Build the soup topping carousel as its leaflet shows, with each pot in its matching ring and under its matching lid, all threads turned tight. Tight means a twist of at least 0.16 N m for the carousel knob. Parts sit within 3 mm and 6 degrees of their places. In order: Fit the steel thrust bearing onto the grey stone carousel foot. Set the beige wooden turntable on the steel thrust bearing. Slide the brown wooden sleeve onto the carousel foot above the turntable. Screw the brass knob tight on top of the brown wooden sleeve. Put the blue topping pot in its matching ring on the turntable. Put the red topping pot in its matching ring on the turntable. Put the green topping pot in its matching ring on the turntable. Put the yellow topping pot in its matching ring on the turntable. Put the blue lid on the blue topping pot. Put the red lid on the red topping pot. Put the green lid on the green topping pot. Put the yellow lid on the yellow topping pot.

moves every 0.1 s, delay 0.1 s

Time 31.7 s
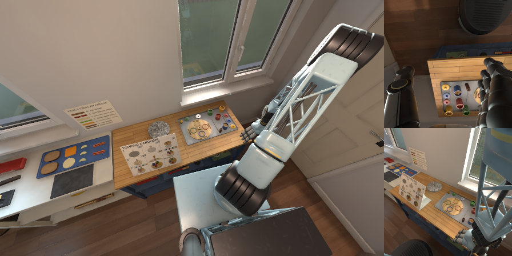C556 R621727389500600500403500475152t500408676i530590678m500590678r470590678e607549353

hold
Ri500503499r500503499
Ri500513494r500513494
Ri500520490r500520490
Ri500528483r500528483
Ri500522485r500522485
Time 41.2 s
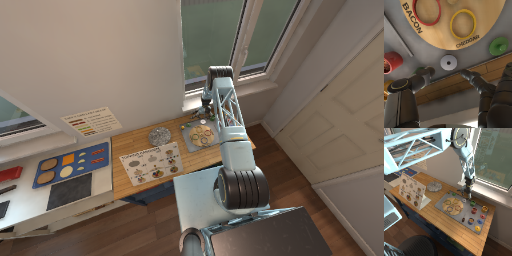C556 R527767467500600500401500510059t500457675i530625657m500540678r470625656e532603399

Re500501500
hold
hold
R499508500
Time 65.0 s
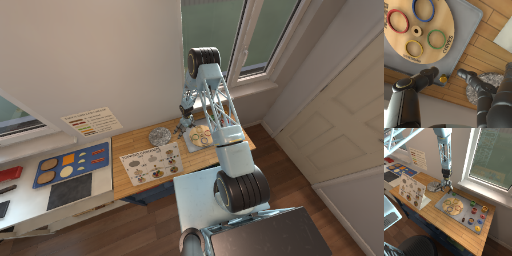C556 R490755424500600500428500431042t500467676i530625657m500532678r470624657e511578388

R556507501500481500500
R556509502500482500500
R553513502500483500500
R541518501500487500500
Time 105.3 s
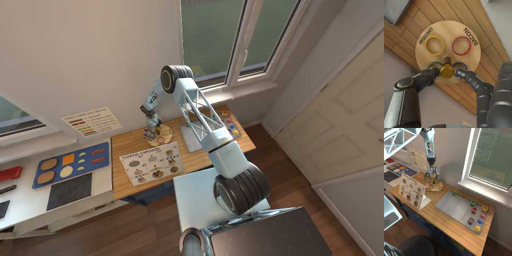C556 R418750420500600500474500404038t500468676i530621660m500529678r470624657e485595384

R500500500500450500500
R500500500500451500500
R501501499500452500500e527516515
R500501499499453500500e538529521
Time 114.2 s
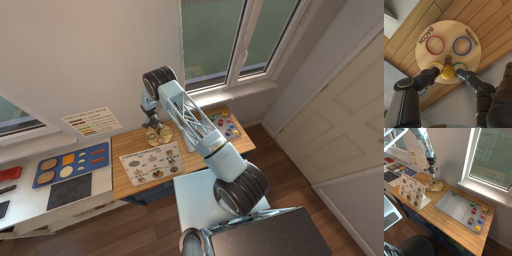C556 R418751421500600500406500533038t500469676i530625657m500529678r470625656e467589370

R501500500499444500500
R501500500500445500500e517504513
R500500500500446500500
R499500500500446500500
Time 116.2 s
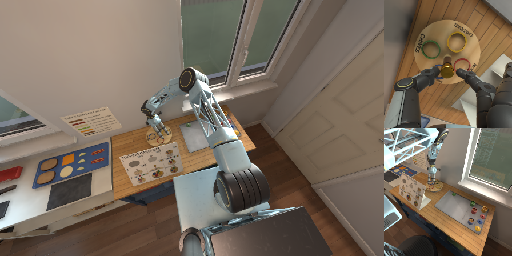C556 R418751420500600500573500432036t500469676i530625657m500529678r470625657e501606393

Rt500500499m500494500
Rt500502499m500497499
Rt500506498i500497502m500492497r500497503
Rt500511497i500493506m500488495r500493506
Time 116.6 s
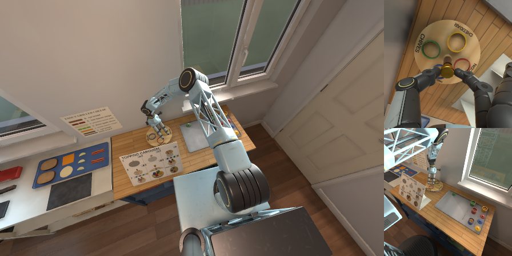C556 R418751421500600500573500432029t500471676i530624658m500524678r470625657e501606393

Rt500512497i500493506m500486495r500493506
Ri500492506m500486495r500492506
Ri500492506r500492506
Ri500492506r500492506
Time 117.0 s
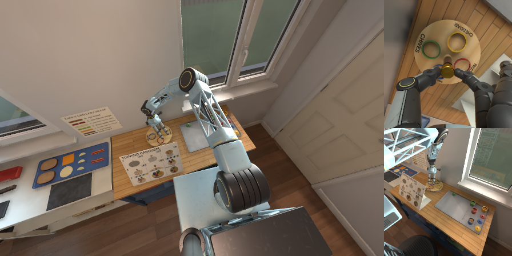C556 R418751421500600500573500432027t500473676i530614665m500523678r470615665e501606393

R500500499500501500500i500492505r500492505
R501501499500511500500i500492505r500492505e492493496
R501501499500529500500i500492505r500492505e474478486
R500500499500543500500i500492505r500492505e463473480
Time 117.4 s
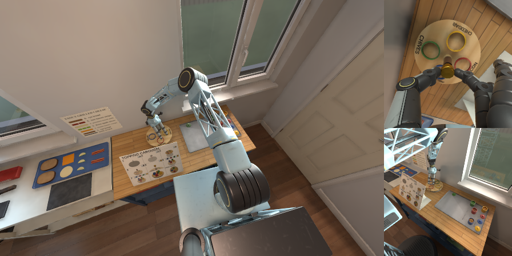C556 R417751420500600500566500425027t500473676i530606671m500523678r470607670e500605392

R500500500500549500500i500492504r500493504
R501500500500550500500
R501500500500551500500
R501500499500552499500i500497501r500498501
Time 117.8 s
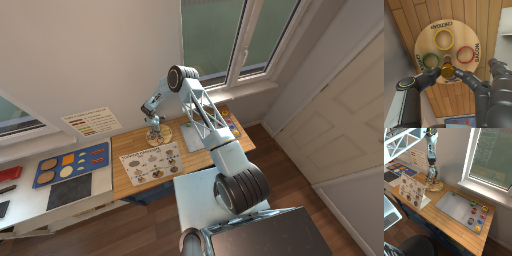C556 R417751421499600500495500400027t500473676i530597675m500523678r470599675e486596384

R501499499500553499500
R502500499500554500500
R502499499500555500500
R502499498500555500500
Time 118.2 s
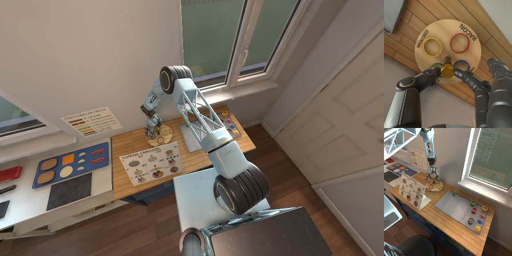C556 R417751421499600500435500424027t500473676i530595676m500523678r470598675e481593381

R501500498500556500500
R501499498500557500500
R501499498500557499500
R501499498500557499500
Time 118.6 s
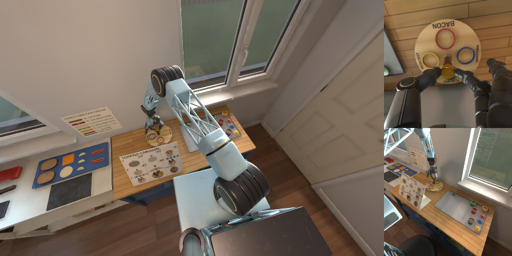C556 R418751421500600500400500502027t500473676i530595676m500524678r470598675e471590373

R500499497500558500500
R500499497500558500500
R500499498500558500500
R499499498500558500500
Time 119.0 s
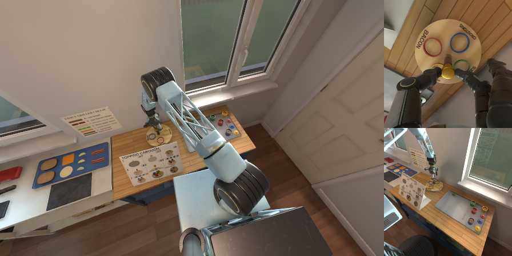C556 R418751421500600500425500566027t500474676i530595676m500524678r470598675e465590368

R499499498500558500500
R499499498500557500500
R499499498500557500500
R499498498501556500500
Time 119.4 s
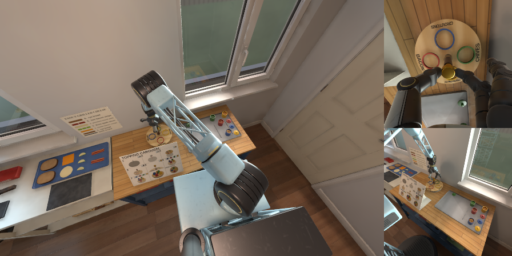C556 R418751421500600500506500600027t500474676i530595676m500525678r470598675e455591360

R498498499501555500500
R498498499500555500500
R499498499500555500500e480508479
R499499499500554500500
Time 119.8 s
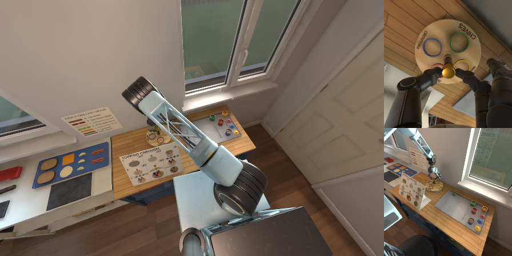C556 R418751421500600500568500574027t500475676i530595676m500525678r470598675e450592354

R499498499500552500500
R499498499500551500500
R499498499501550500500t500508497m500483494r500499500
R499498499501550500500
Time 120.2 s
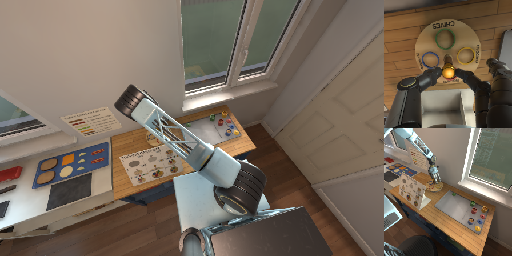C556 R418751420500600499600500509027t500475676i530595676m500525678r470598675e443596347

R500498499500550500500e483514480
R500499499500550500500r500498501e475525468
R500499499500551500500e470537459
R499498499501545500500e473539460
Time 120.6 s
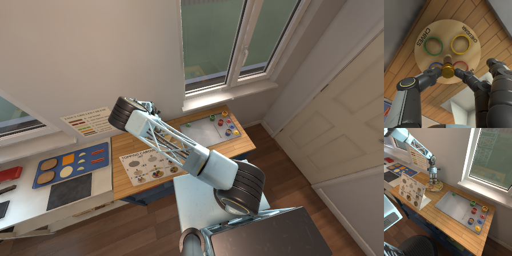C556 R418752420500600500582500442027t500474676i530595676m500524678r470596676e435603338

R498498499500527500500e484527474
R499498500500510500500
hold
Rt500510497m500486496
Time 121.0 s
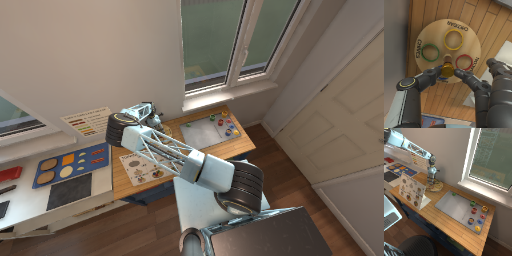C556 R418751420500600500557500418027t500473676i530595676m500523678r470595677e428614328

Rt500509497m500487496
R500499500500498500500t500504499m500494499
R500499500500497500500t500499500m500499500
R500499500500496500500m500501500
R500499500501494500500t500499500
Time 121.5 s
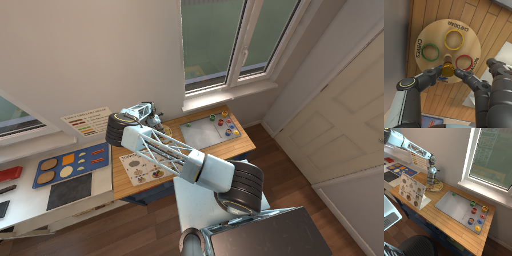C556 R418751421500600500559499420029t500473676i530595676m500525679r470595677e429614328

R501500500500481500500t500499500m500500499e508484513
R502501499500463500500t500498500m500501499e521464532
R502500501500451500500t500496500m500503500e532455545
R501499501500449500500m500503500e532463541
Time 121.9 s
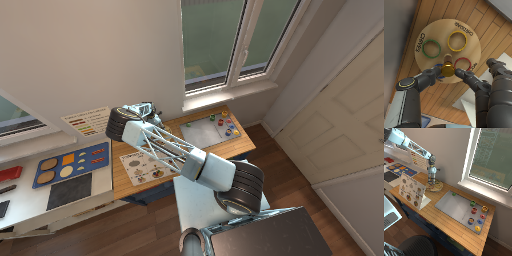C556 R418752420500600500584500445032t500471676i530595676m500526678r470595677e436602338

R499498500499449500500t500498500i500508496r500509496
R499499499499449500500i500517491r500517491
R500499500499449500500i500517490m500501500r500517490
R501500500500449500500i500516489r500513491
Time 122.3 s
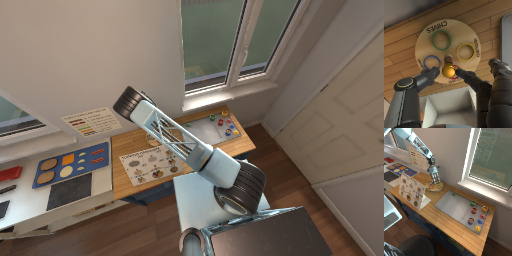C556 R418751421500600500600500506037t500468676i530602673m500529678r470603673e442596346

R501500500500449500500i500511492r500510493
R500500499500448500500i500509493r500509492
R501499500499447500500i500506496r500507494
R501500500499446500500i500504497r500505495
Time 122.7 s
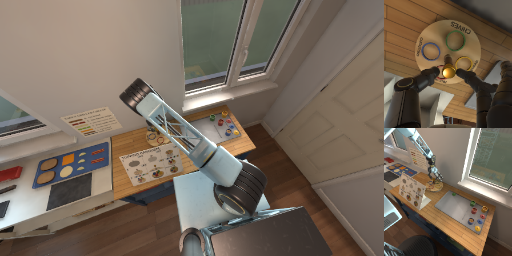C556 R418751421500600501563499578037t500468676i530620661m500529678r470619662e450592355

R501500500499446500500i500502498r500504497
R500500500499446500500i500501499
R500499500500445500500i500504496r500502499
R501499500500444500500i500505496
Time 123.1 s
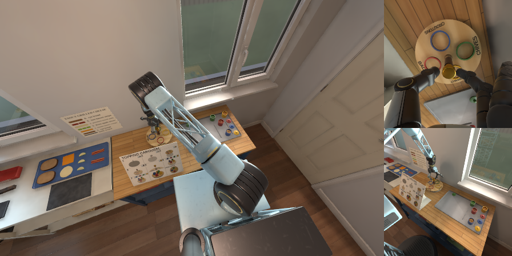C556 R418751420500600500501500600037t500468676i530620661m500529678r470624657e456590361

R501500500499444500500i500505496
R501501500499444500500
R501501500499443500500i500501499
R501500500500443500500i500501499
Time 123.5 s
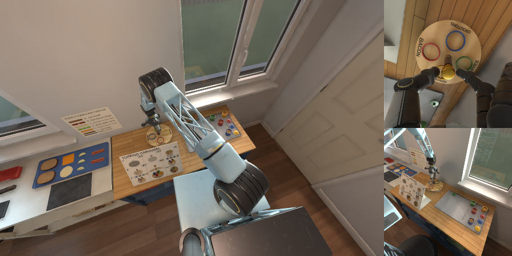C556 R418751421500600500429500570037t500468676i530624657m500529678r470624658e464590368

R501499500500444500500
R500500500499444500500
R500500500499444500500
R500500500500444500500
